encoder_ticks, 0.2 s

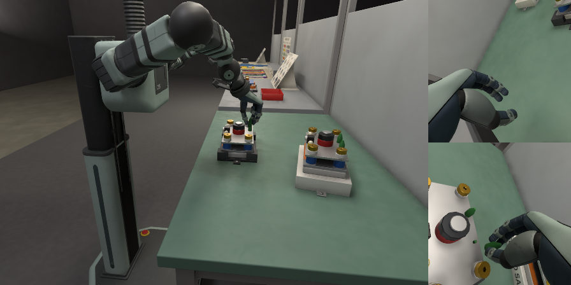R joints 116 33 73 124 55 14 -35, 447 -46 978, -1 -1 -100, 82 57 -1, 8, tips 13 28 104, 19 48 105, 5 50 105, -8 36 47. L joints 138 101 74 125 83 -6 -81, 373 393 1017, 1 0 -100, -94 33 -1, 24, tips 13 -21 104, 20 -57 106, 5 -58 105, -8 -34 55. Torso joints 724. Base. Camera 429 -935 1248, -11 92 -37, 99 12 1
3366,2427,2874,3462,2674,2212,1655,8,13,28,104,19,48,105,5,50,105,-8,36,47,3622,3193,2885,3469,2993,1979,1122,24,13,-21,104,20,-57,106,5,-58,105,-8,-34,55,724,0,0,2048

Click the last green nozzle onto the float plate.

3332,2385,2874,3435,2666,2246,1660,0,13,35,102,20,46,104,5,46,103,-8,36,48,3623,3192,2886,3472,2994,1978,1126,24,13,-21,104,20,-57,106,5,-58,105,-8,-34,55,723,0,0,2048
